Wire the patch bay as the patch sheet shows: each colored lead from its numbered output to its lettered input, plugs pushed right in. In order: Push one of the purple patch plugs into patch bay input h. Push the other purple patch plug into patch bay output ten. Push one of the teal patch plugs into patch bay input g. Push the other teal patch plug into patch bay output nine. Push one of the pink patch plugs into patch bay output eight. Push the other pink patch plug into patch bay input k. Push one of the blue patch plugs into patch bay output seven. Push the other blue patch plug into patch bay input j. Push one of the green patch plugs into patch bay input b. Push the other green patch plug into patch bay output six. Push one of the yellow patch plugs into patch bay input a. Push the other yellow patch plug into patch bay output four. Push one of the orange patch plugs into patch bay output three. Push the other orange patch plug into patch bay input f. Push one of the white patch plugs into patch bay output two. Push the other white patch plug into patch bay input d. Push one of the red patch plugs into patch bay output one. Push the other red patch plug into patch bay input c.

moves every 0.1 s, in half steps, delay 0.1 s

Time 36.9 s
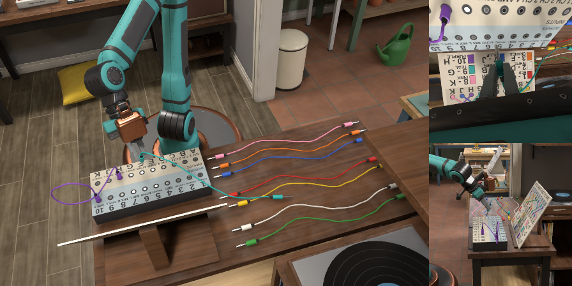C548 R433690413531580448587499550012

R426540529460540486500
R450556519467530490500
R474558512474520495500
R490544505
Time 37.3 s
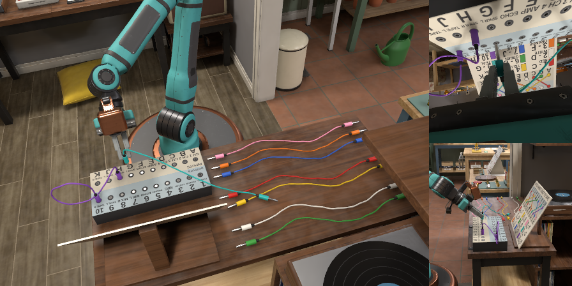C548 R421699418523561424596500529012

R499522504494504500500
hold
hold
R500498500
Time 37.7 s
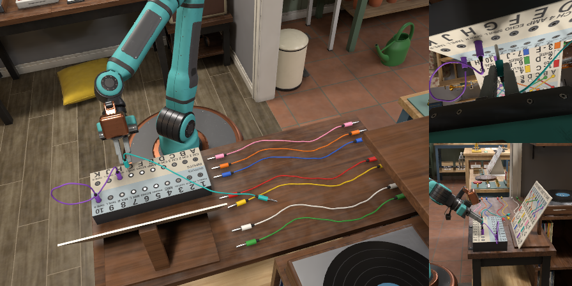C548 R421702418521559422596501527012

hold
hold
R500498500
R502498499
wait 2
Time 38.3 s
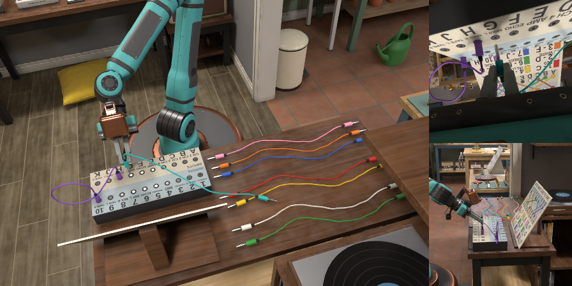C548 R421702418521559422596501527012

hold
hold
R498510501501500498500
R498522501
R498528501
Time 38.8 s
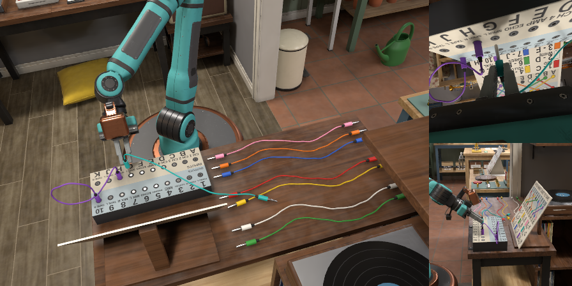C548 R421703418522559422596500527012

R499526502
R499522502
R499524502
R500522500
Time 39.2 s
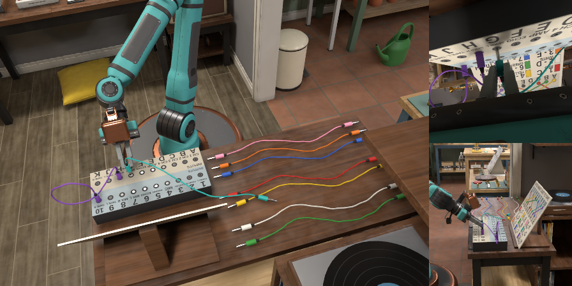C548 R421708418522559422596499527013

R499522502
R499524502
R498526501502500501500
R498530499
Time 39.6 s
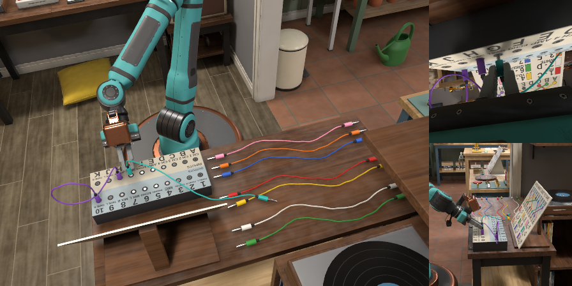C548 R421711418522558421596500527013

R498532499
hold
R498518499
hold
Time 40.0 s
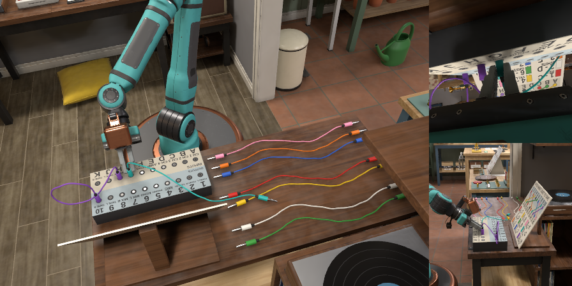C548 R421713418523557421596500527012

hold
R498508499
R498498499
R498496499
hold
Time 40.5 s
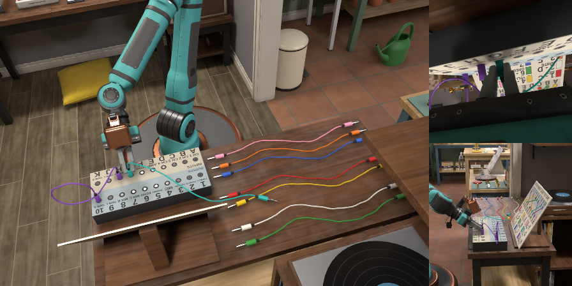C548 R421713418522559422596499527012

R498496501
hold
hold
R498496501499500502513
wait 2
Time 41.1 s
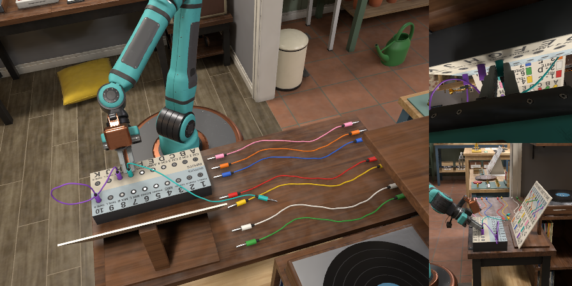C548 R421713418522559423596500527024

hold
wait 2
R493480525502504501500
R488460551506510502500
R487434577512516503500
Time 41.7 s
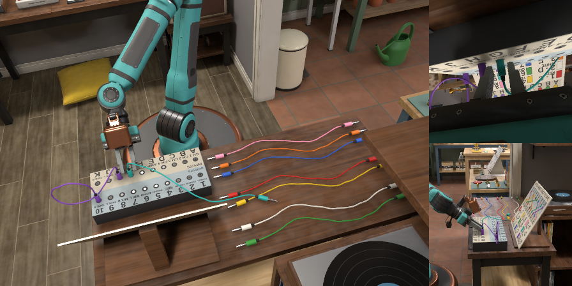C548 R420711420521560423597500526025

R491426582515522504500
R509434558520526503500
R527450528522526502500
R540462502522526501500
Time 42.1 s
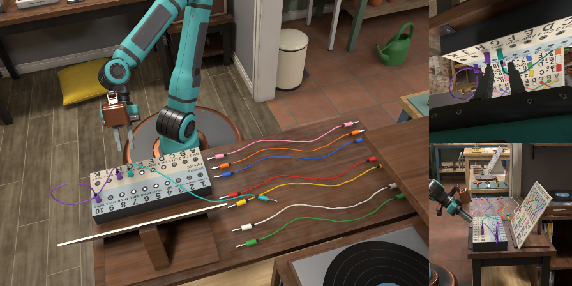C548 R420700432510568427599499513025

R545466495520526502500
R547468491518526499500
R548470487518526499500
R550472481518526498500
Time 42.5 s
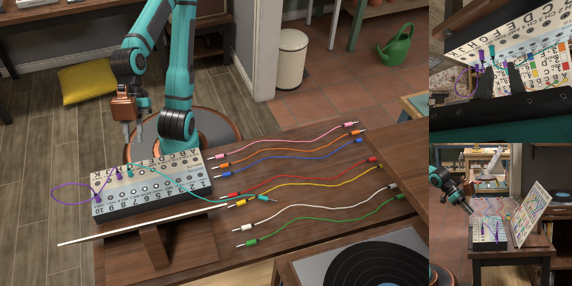C548 R428694431498576435600500497025

R553474479520526497500
R560470478522530496500
R569468476525534495500
R580468473529540493500
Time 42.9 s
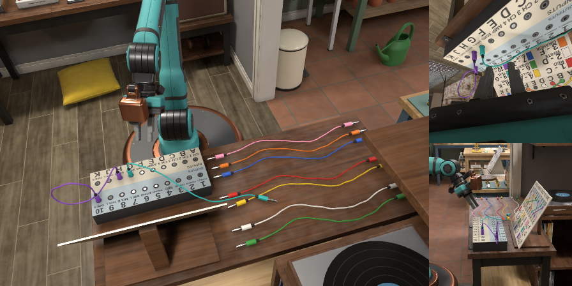C548 R438689428489584447598500479025

R589474468532544488500
R596482466535550485500
R600494465535552480500
R601504466535552476500
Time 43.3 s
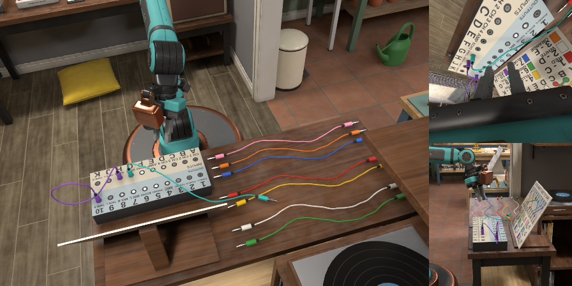C548 R452684423483592465590500456025

R600512469533552473500
R598514469532552472500
R598514467530552470500
R598514468527552468500
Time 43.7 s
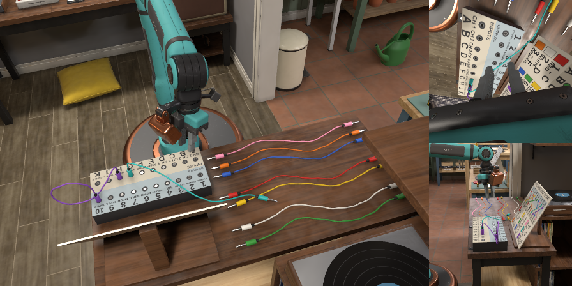C548 R472686416491599491568500427025

R597514467523554464500
R597514469521554461500
R596514469518554459500
R596520469514552458500
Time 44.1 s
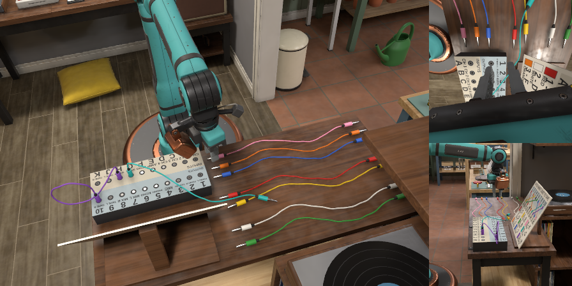C548 R489689410512599505541500409025

R592530468510552459500
R587546470507552458500
R575566474505550460500
R562578478501546464500
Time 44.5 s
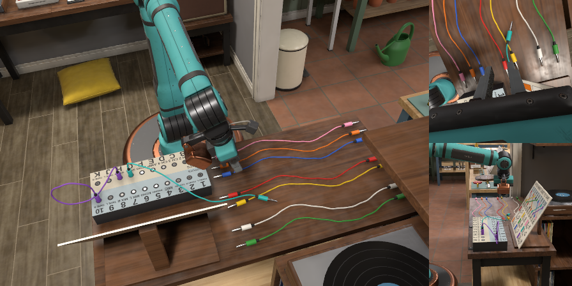C548 R506696404536593504510500400025

R547578483498538470500
R534564488498530476500
R518536493
R506514495497508492500
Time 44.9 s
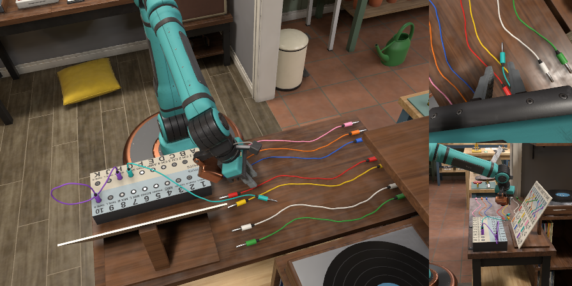C548 R514708402550586495490500401025

hold
hold
hold
hold
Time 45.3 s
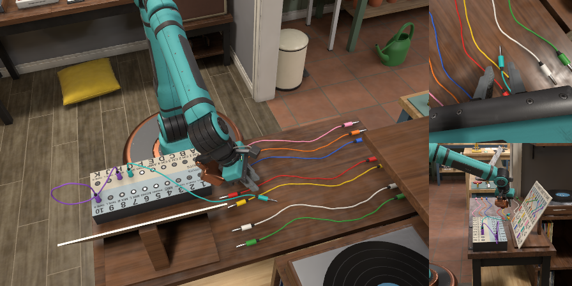C548 R515710401553585492486500401025

R498498502
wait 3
R510524503500508500492
R522550501500516500500
R528570500500518500500
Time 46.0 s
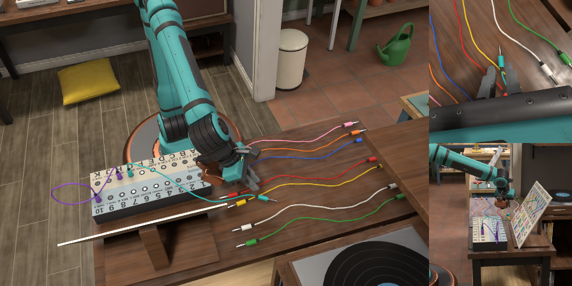C548 R517714401552585490482500402017

R522568498500516500500
R512556499500510500500
R504544501
R500524502
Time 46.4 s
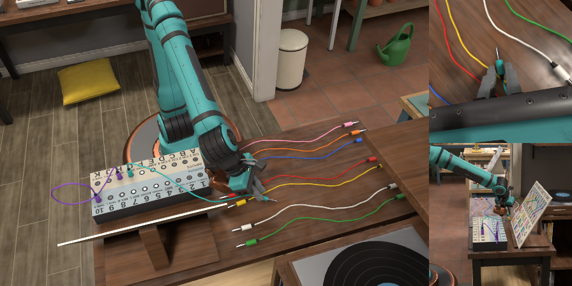C548 R520725400551585487475500403017

hold
hold
R499498502500500500483
hold
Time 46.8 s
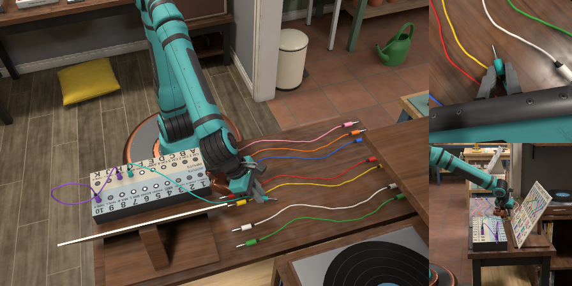C548 R520727401551585487475500403017

hold
hold
hold
hold
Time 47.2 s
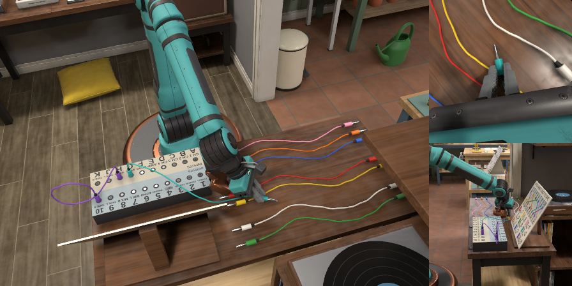C548 R520727401551585487475500403013

R499466502501494502500
R496434501502488506500
R482400500501476512500
R465390500502464520500
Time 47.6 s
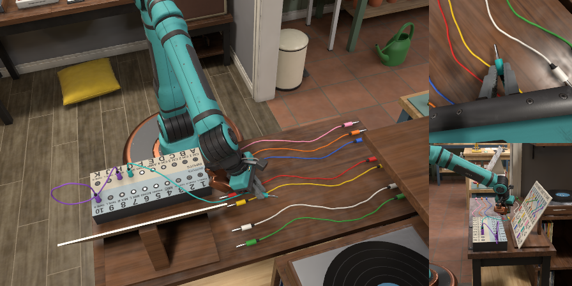C548 R519718401549587491481500402013

R441400501501454528500
R421418500500450534500
R406440499498448538500
R400452499495446540500
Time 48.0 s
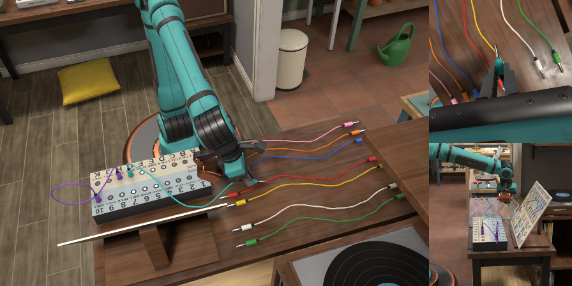C548 R507702400533594503511499401013

R398460499492446541500
R398460500488446540500
R396464501485446539500
R395466501481446538500
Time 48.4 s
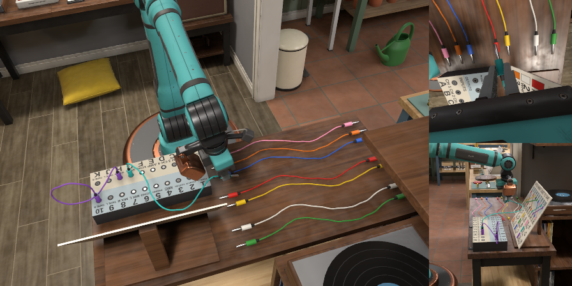C548 R491696400511599504539499408013

R392472499478446536500
R389476500476446532500
R385482500474446530500
R382488500471444528500
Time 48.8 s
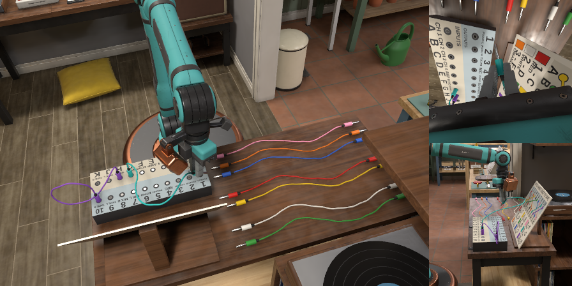C548 R469691400489599489571499429013

R381494500469444526500
R379498500467444523500
R380498499467444519500
R380498500465444516500
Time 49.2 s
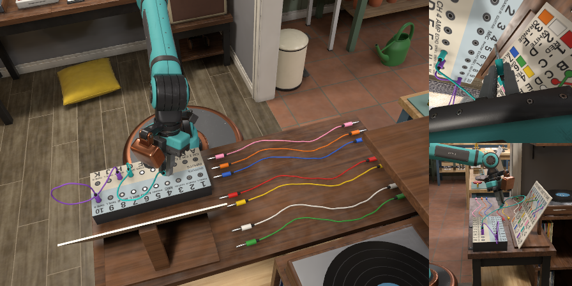C548 R451691399484594469589499454013

R385498501464446513500
R394500501465450509500
R402500500469456506500
R413502500472460503500
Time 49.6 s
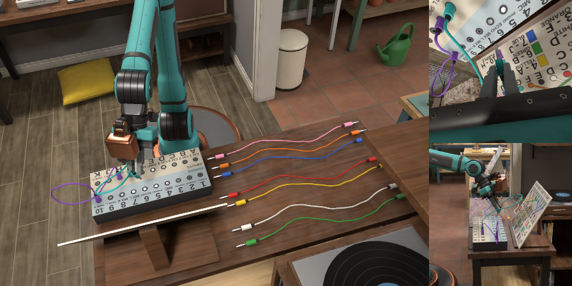C548 R431691399493584446599499485013

R417502500472464503500
R426508502472466502500
R432516502472466500500
R438526500474466497500
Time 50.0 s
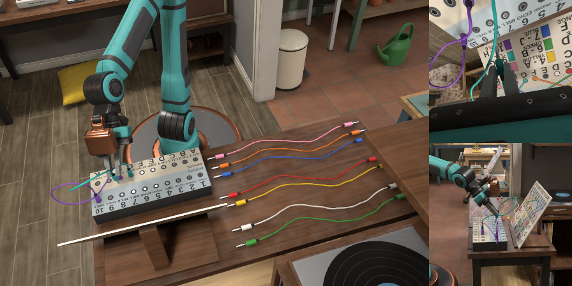C548 R416693399508572432599499511013

R450536500474472497500
R467550501476478496500
R485546501482486498500
hold
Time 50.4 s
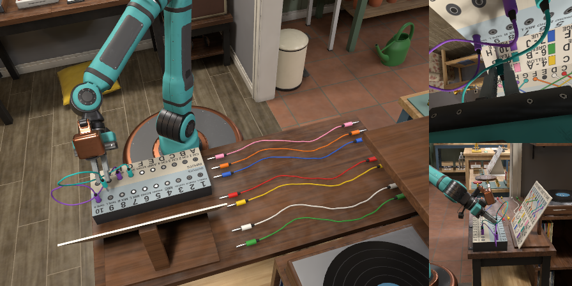C548 R408701398521562424597500526013

R499508502496498499500
hold
hold
hold
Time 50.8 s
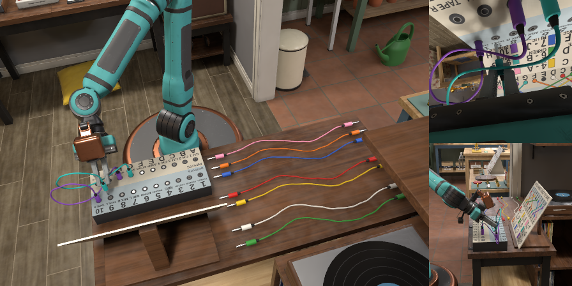C548 R408702398522560423596500527013

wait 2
R502508501496500499500
R504518501494500498500
R502522501494500498500
R501518502
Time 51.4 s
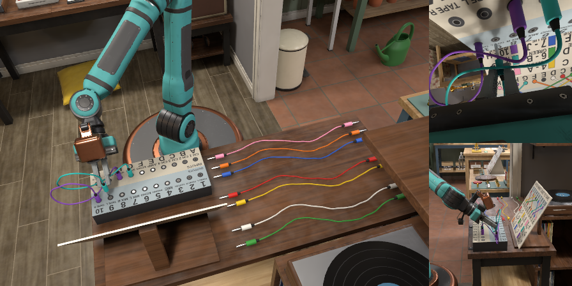C548 R409704398522559422596499527013

R499514502
R499512502
R499508502
hold
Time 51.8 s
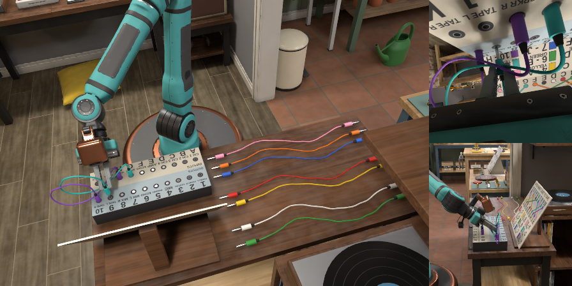C548 R409707398522558421596499527013

hold
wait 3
R499506502
R499514502
R499520502
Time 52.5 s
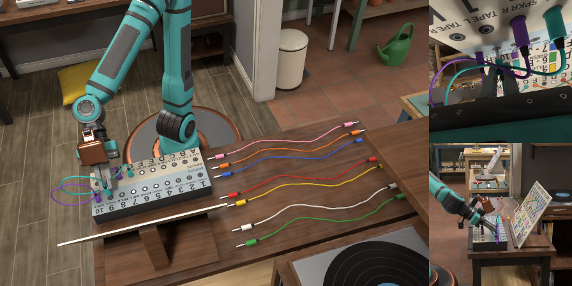C548 R409707398522558421596499527013

R499524502
R499522502
R499526502
R500530500
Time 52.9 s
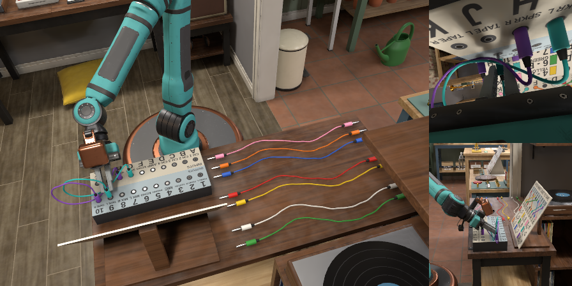C548 R409710398523557421596499527013

R500528500
R500522500
hold
hold
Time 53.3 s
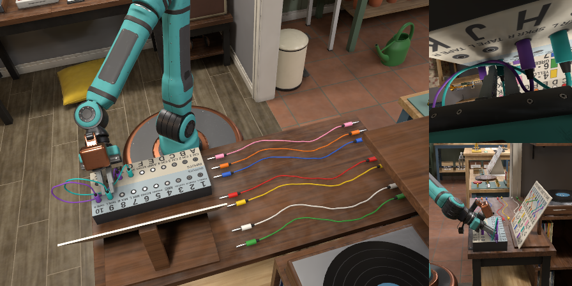C548 R409713398522556420596500527013

hold
R500506500
R500498500
hold
hold
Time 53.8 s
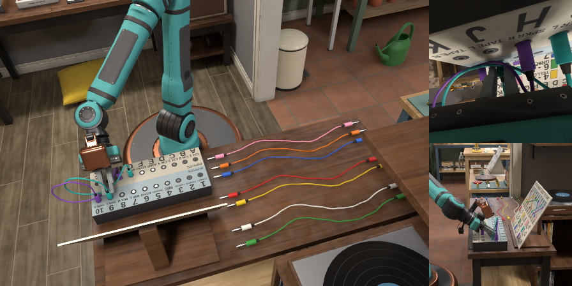C548 R409713398522557421596499527013

hold
hold
R499498502499500502513
hold
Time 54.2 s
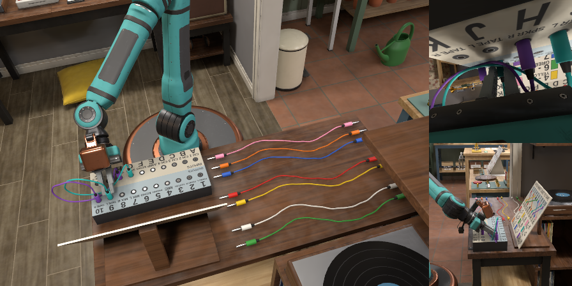C548 R409713398522558422596499527016

hold
hold
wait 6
R495480526502498501500
R488460551504496501500
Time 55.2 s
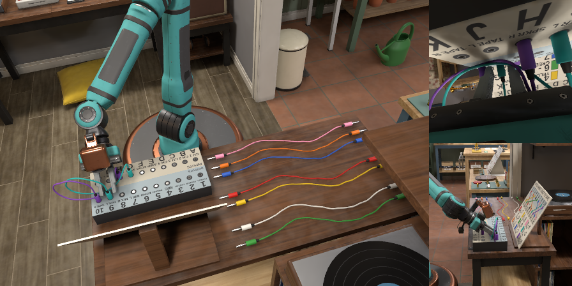C548 R409713398522558422596500527026

R480440578506494502500
R480430592510490503500
R495422599517482505500
R517418598524474510500
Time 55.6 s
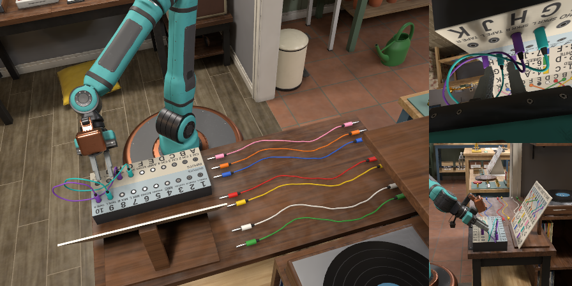C548 R405703412525561425595500532026

R551428577533466514500
R579442555538460519500
R598452536540456523500
R603458528537456524500
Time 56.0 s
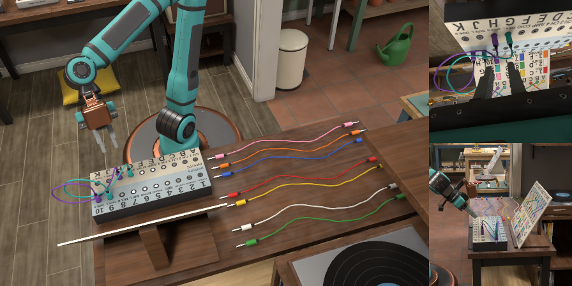C548 R413692424531575441588501548026

R600464525534456524500
R597472524531458525500
R593482523529458527500
R588492520526460528500
